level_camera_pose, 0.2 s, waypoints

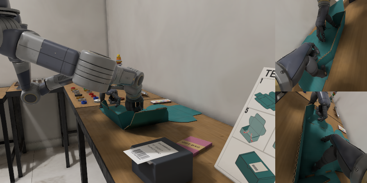R -36 321 993, 1 100 4, 0 -4 100, 96, tips 15 -16 121, 24 105 125, 5 110 125, -10 40 66, -22 39 60. L -140 310 1133, 17 98 -12, -90 20 38, 30, tips 16 -16 107, 16 -78 107, 6 -44 74, -10 -40 66, -22 -38 60. Base. Camera 1095, -1 20 98, 100 3 0
R491580498501600504500496600096t500500500i500500500m500500500r500500500l500500500 L465577533517598488410520538030t500500500i500500500m500500500r500500500l500500500 B500500500

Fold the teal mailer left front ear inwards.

R491583498500600502499498600096t499500499i500501500m501497501l501501500 L471575529518595476418528549030
